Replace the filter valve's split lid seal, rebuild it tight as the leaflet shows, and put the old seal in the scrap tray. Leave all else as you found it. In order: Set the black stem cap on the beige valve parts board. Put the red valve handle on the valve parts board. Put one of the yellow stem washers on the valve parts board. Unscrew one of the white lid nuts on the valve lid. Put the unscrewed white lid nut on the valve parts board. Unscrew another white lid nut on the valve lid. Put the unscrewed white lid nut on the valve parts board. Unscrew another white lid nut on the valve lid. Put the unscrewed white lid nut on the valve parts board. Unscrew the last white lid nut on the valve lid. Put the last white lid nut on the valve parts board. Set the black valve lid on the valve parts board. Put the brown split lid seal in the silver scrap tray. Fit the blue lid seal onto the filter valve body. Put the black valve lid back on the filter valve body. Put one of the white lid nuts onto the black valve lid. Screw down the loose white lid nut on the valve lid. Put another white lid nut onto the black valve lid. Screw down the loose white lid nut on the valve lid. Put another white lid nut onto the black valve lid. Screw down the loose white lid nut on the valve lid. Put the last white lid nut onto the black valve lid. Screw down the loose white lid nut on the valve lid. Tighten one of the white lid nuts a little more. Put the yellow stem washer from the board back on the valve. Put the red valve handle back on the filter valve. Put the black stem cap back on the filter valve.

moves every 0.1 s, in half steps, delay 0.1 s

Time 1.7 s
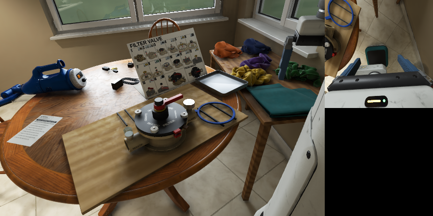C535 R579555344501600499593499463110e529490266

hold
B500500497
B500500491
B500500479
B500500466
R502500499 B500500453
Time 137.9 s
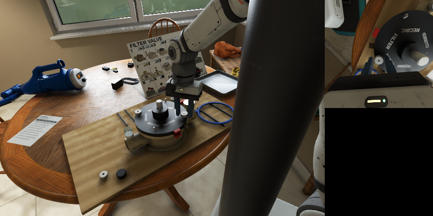C535 R509602380500600500425500566034e552496313

R500500500500610500500
R500500500500610500500
R500500500500610500500
R500500500498610501500
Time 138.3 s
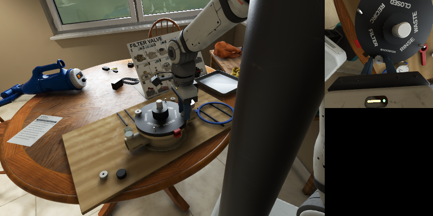C535 R509602380500600501498499600034e552496312

R500498500498612501500
R500498500500612500500
R500500500499610498500
R500500500498610501500
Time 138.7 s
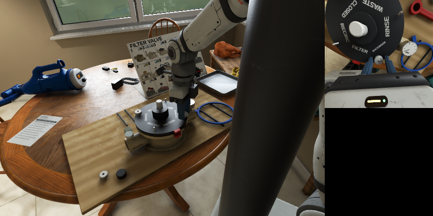C535 R509602380500600500566499575034e552496312

R500500500498610501500
R500500500500610500500
R500500500500610500500
R500500500498610501500
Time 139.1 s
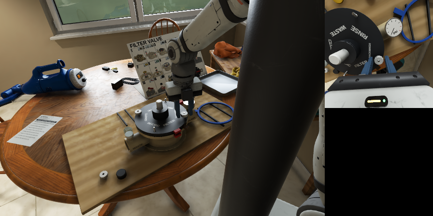C535 R509602380500600500600500502034e552496313

R500500500498610501500
R500500500499610498500
R500500500499610498500
R500498500500610500500
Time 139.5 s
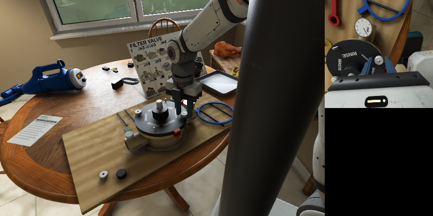C535 R509602380501600500560499420034e551496313

R500498500500610500500
R499500498500610500500
R499500498500610500500
R502500499500612500500
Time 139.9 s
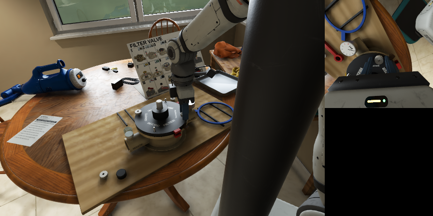C535 R509602380500600500492500400034e552496313

R500500500500612500500
R500500500498602501500
R500500500500564500500
hold
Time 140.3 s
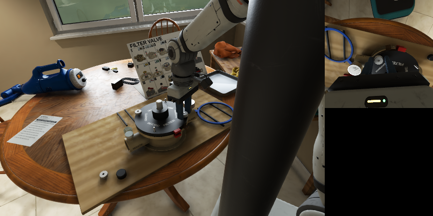C535 R509602380500600500430500429034e552496313

hold
R500498500500500500480
hold
R500500500
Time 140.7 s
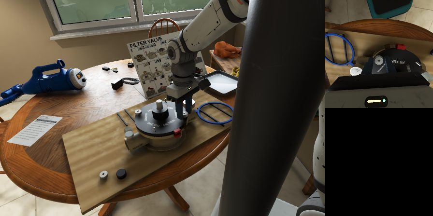C535 R509602380500600500429500430027e552496313

hold
hold
hold
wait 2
R500500500500456500500
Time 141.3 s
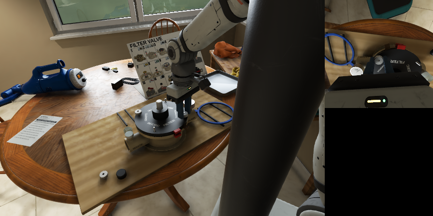C535 R509602380500600500432500427025e552496313

R500500500501412502500
R500500500501396502500
R500500500500396500500
R500500500500396500500
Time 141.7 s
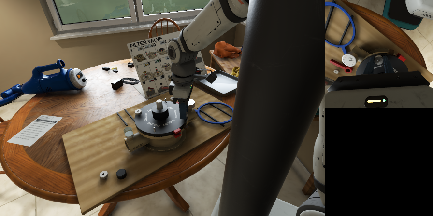C535 R509601380500600500493500400025e552496313

R500500500500396500500
R500500500500396500500
R500500500501396502500
R500500500501398502500
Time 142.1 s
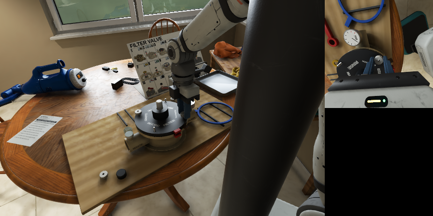C535 R509601380500600499572499431025e552496313

R500500500503398501500
R500500500503396501500
R500500500501396502500
R500500500501396502500
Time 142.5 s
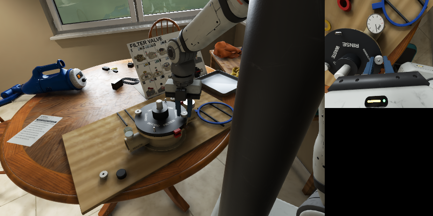C535 R509601380501600500600499492025e552496313

R500500500501396502500
R500500500501396502500
R500500500501396502500
R500500500501396502500
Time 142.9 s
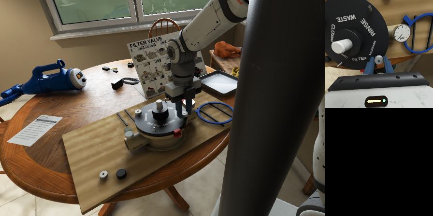C535 R509601380501600500576500565025e552496312

R500500500501396502500
R500500500500396500500
R500500500500396500500
R500500500501396502500
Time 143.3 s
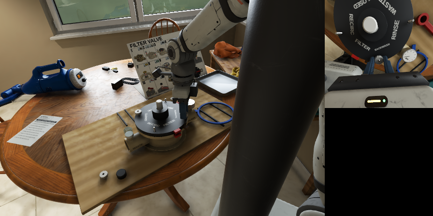C535 R509601380500600500507500600025e552496312

R500500500500404500500
R501496502502440499500
R501494502
R500494500500496500500
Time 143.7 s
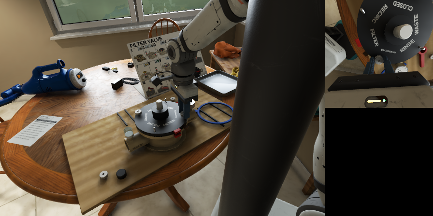C535 R509601380500600500462500592025e552496312

hold
hold
hold
R500484500
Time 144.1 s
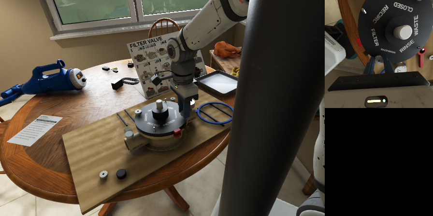C535 R509600380500600500461500592025e552496312

R501468502500502500500
R504454512501510502500
R508452523500518500500
R513468541500528500500
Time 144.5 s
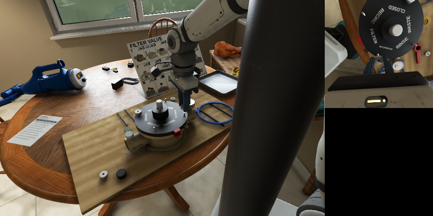C535 R510591383500600500471500596025e554495310

R516488555500534500500
R520500562500536500500
R520506562500534500500
R520508562500534500500
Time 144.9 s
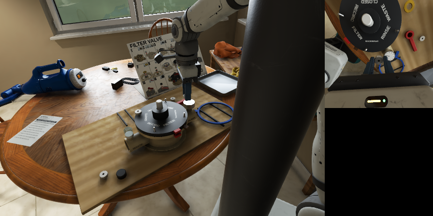C535 R514591397500600500497500600025e553498318

R520510562500536500500
R519514560502536499500
R519516560502534499500
R518516559500534500500
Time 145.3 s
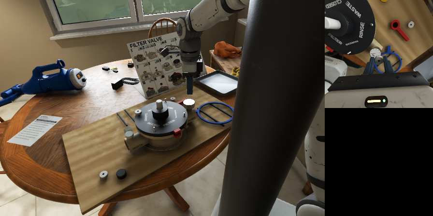C535 R518594410500600500524500597025e551502329

R520518558500536500500
R520520558500536500500
R518522559500536500500
R518524559500534500500
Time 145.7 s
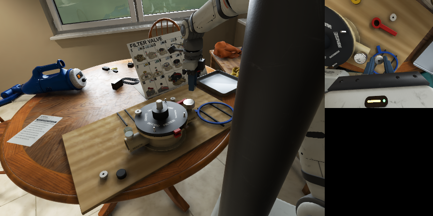C535 R522598423500600499549500587025e551509339

R519524556502534499500
R519526556502536499500
R517528557500536500500
R516532555500534500500
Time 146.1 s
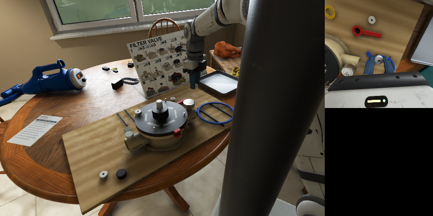C535 R526604435500600499571500571025e551517350

R516534551500534500500
R518536550503536501500
R517540548503536501500
R514544543500534500500
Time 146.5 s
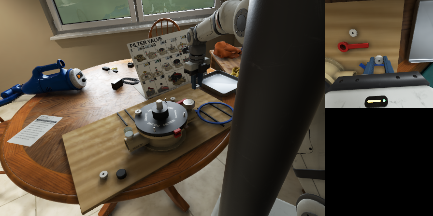C535 R529612445500600500585500552025e551526359

R512548539500534500500
R510554531500536500500
R506554520500534500500
R502546508500522500500
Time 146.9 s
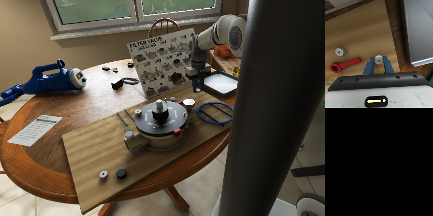C535 R531623452500600499596500528025e551536366

R501534502502512499500
R500518500
R499506498500502500500
hold
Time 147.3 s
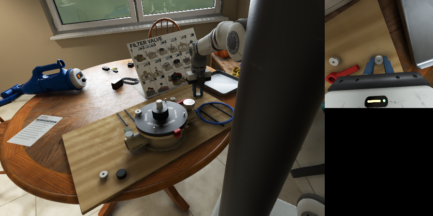C535 R531627452500600500598499522025e551537367

hold
R499506498500500500514
R499506498498498501511
R500506500
R501500502500500500500
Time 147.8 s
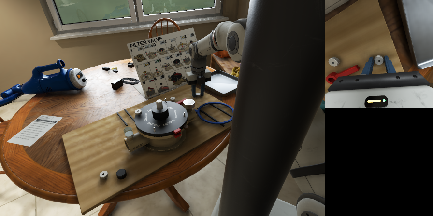C535 R531628452500600500597500523038e551538367

hold
hold
hold
hold
R499474498500506500507
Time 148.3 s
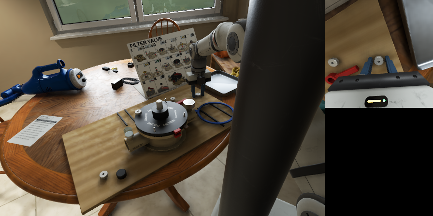C535 R531627452500600500598500522036e551538368

R495446496500512500500
R481422481500518500500
R464418467500522500500
R448424451500524500500
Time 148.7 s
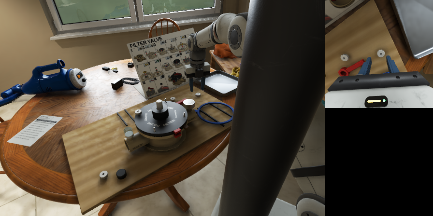C535 R527613448500600500600500510044e550530362

R439436442500524500500
R431448435498524501500
R429456431498524501500
R428462430500524500500
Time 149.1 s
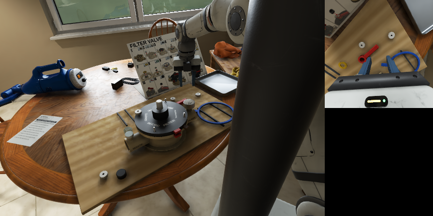C535 R513601434500600500600500491044e545519351

R425466429500524500500
R423472428498524501500
R424478427498524501500
R424482427498524501500
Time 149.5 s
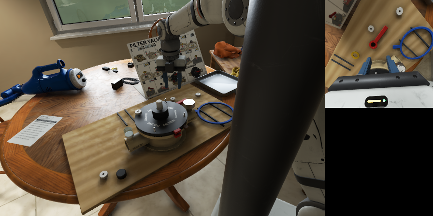C535 R497595418500600500596500473044e540512340

R424482425498524501500
R422488426498524501500
R424492425500524500500
R424498425500524500500
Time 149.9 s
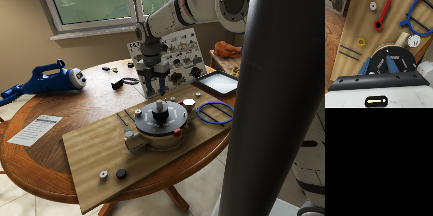C535 R480592402500600501590500456044e534509331

R425504429498524501500
R441516445498520501500
R462524464498514501500
R483516482
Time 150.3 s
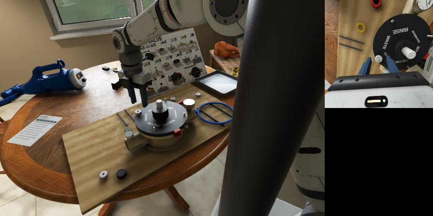C535 R467596389500600500582500442044e529509327

R494504494500502500500
hold
hold
R502510499
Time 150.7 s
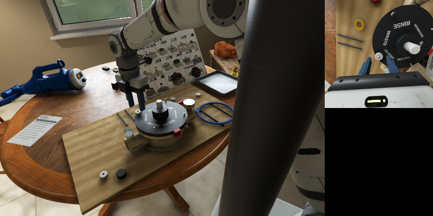C535 R466596389500600500581500442044e528509326

R502518499
R502522499
R502522499
R500518500
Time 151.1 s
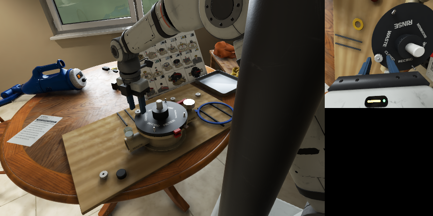C535 R467600389500600500581500442044e528510327

R500514500
R500508500
hold
hold
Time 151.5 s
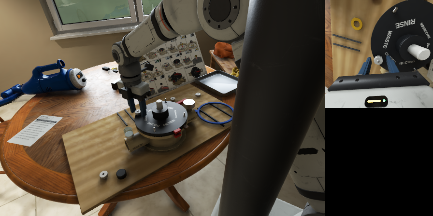C535 R467602389500600500582500442044e527510328

R500500500500500500470
hold
hold
hold
hold
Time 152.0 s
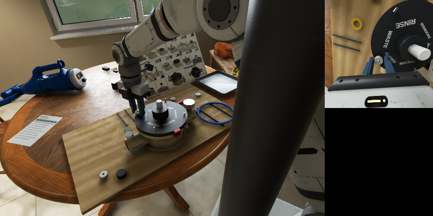C535 R466603389500600500582500442024e527510328

hold
hold
hold
R502500499500456500500
R502500499500412500500
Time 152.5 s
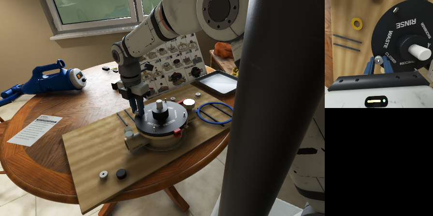C535 R466602389500600500588500453024e527510328

R502500499500398500500
R502500499500396500500
R502500499500394500500
R502500499500394500500
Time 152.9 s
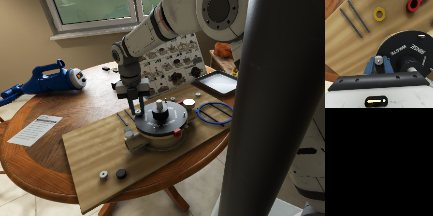C535 R466602389500600500596500528024e527511328

R502500499500394500500
R503500501501396502500
R503500501501396502500
R503500501501394502500
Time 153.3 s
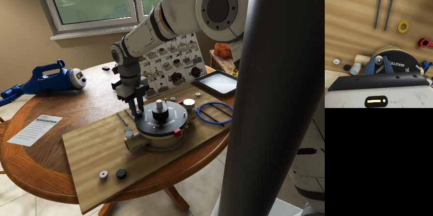C535 R466602389500600500539500592024e527511328

R503500501501394502500
R503500501501396502500
R503500501502396499500
R503500501502394499500
